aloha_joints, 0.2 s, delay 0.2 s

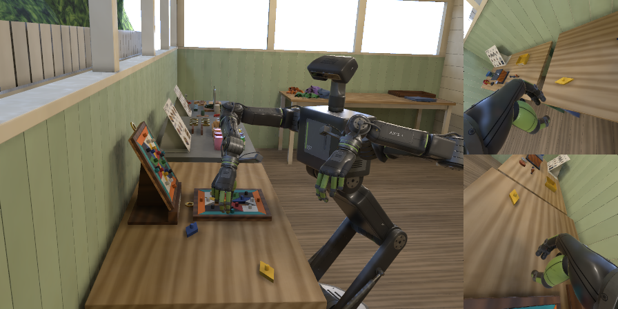R joints 97 14 -106 87 78 -43 32, 523 74 86, 1 -1 -100, 65 76 0, 31, tips 15 24 124, 24 70 126, 7 70 125, -10 40 66, -22 39 59. L joints 57 102 -36 135 79 -80 58, 347 393 224, 0 -1 -100, -94 -34 0, 31, tips 15 -24 124, 24 -70 125, 6 -70 125, -10 -40 66, -21 -39 59. Torso joints 360. Base. Camera 1117 1304 666, -42 -86 -27, -90 43 3
[0.988, 1.774, -0.623, 2.354, 1.372, -1.397, 1.017, 0.32, 0.015, -0.024, 0.124, 0.024, -0.070, 0.125, 0.006, -0.070, 0.125, -0.010, -0.040, 0.066, -0.021, -0.039, 0.059, 1.690, 0.245, -1.853, 1.510, 1.364, -0.748, 0.554, 0.32, 0.015, 0.024, 0.124, 0.024, 0.070, 0.126, 0.007, 0.070, 0.125, -0.010, 0.040, 0.066, -0.022, 0.039, 0.059, 0.360, 0.000, 0.000, 0.000]

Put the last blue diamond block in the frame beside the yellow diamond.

[0.989, 1.777, -0.624, 2.354, 1.374, -1.395, 1.017, 0.32, 0.015, -0.024, 0.124, 0.024, -0.070, 0.125, 0.006, -0.070, 0.125, -0.010, -0.040, 0.066, -0.021, -0.039, 0.059, 1.600, 0.150, -1.788, 1.064, 1.588, -0.761, 0.181, 0.32, 0.015, 0.024, 0.124, 0.024, 0.069, 0.126, 0.007, 0.070, 0.125, -0.010, 0.041, 0.066, -0.021, 0.039, 0.059, 0.360, 0.000, 0.000, 0.000]
